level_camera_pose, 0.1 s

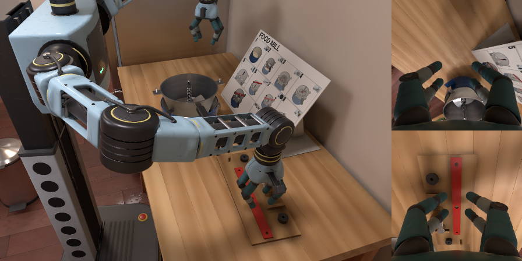R 160 610 512, 0 100 0, -98 0 -20, 32, tips 18 -24 131, 19 24 131, -19 24 131, -19 -24 131. L 40 445 1144, 0 100 0, 92 0 -40, 52, tips 19 34 131, 19 -34 131, -19 -34 131, -19 34 131. Base. Camera 680, 0 61 79, 100 0 0
R540653378500600500402500480032t500500500i500500500m500500500r500500500 L510611536500600500592500460052t500500500i500500500m500500500r500500500 B500500500

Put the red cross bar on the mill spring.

R540654378500600500402500480032r500499500 Lt500501499
